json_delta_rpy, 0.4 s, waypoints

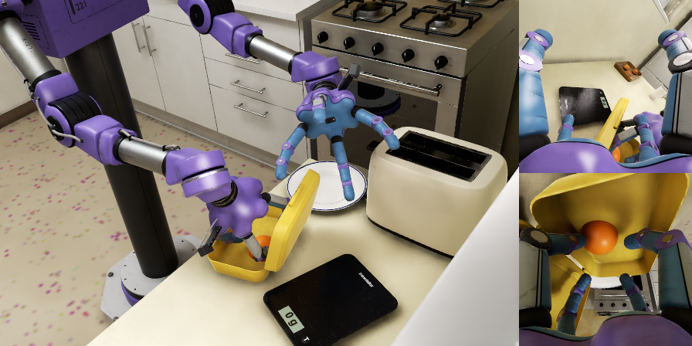R 718 -238 55, 4 47 -88, -66 68 33, 86, tips 0 -54 178, 52 0 177, 0 51 177, -52 0 177. L 874 -173 250, 53 -84 -15, -13 -26 96, 195, tips 0 110 179, 110 0 179, 0 -110 179, -110 0 179. Camera 1239 -896 832, -49 64 -60, 84 54 -11

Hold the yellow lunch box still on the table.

{"right": {"position": {"x": -2.0, "y": -1.0, "z": 1.6}, "grip": 0.50, "thumb": {"thumb_x": 0.0, "thumb_y": -4.8, "thumb_z": 1.6}, "index": {"index_x": 6.5, "index_y": 0.0, "index_z": 1.5}, "middle": {"middle_x": 0.0, "middle_y": 7.7, "middle_z": 1.9}, "ring": {"ring_x": -6.6, "ring_y": 0.0, "ring_z": 1.5}}, "left": {"position": {"x": 0.0, "y": -0.1, "z": 0.0}}}
